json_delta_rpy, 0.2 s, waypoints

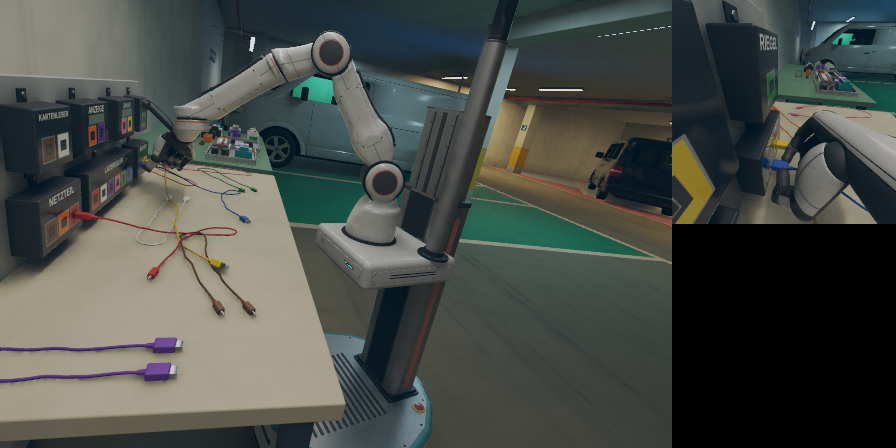R 639 -448 906, 49 -25 -83, -37 -93 6, 1, tips 24 51 155, 26 82 157, 9 64 90, -14 62 79, -31 60 72. Base. Camera 689 812 1210, -50 -81 -31, -87 47 18

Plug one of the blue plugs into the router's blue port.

{"arm": {"position": {"x": 9.0, "y": -1.6, "z": 1.0}, "rotation": {"roll": 0.0, "pitch": 0.0, "yaw": -0.8}, "grip": 0.00, "thumb": {"thumb_x": 6.1, "thumb_y": 31.4, "thumb_z": -19.4}, "index": {"index_x": 6.9, "index_y": -28.8, "index_z": -18.8}, "middle": {"middle_x": 0.0, "middle_y": 0.0, "middle_z": 0.1}, "ring": {"ring_x": -0.1, "ring_y": -0.1, "ring_z": -0.5}, "little": {"little_x": 0.6, "little_y": 0.0, "little_z": 0.2}}}
